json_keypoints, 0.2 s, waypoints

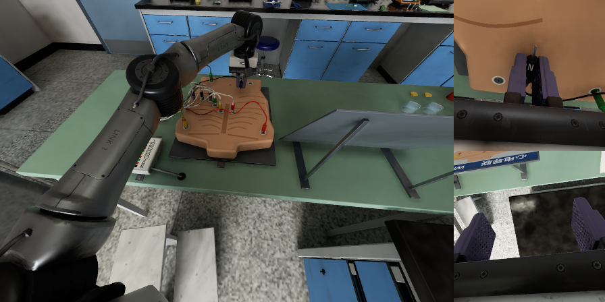R 584 -398 399, 37 21 -91, 50 -87 0, 94. L 716 297 89, 0 1 -100, -46 89 0, 11. Camera 220 39 428, 47 31 -83, 55 -84 0
{"right": {"points": [540.1, -423.6, 508.0, 555.5, -348.7, 399.4, 612.7, -447.3, 399.3]}, "left": {"points": [715.9, 296.3, 208.7, 708.9, 311.0, 88.8, 723.3, 283.2, 88.7]}}

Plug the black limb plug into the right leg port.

{"right": {"points": [540.3, -423.2, 507.9, 555.6, -348.3, 399.3, 612.8, -446.9, 399.2]}, "left": {"points": [700.5, 308.9, 263.7, 695.3, 318.1, 143.8, 706.0, 301.2, 143.7]}}
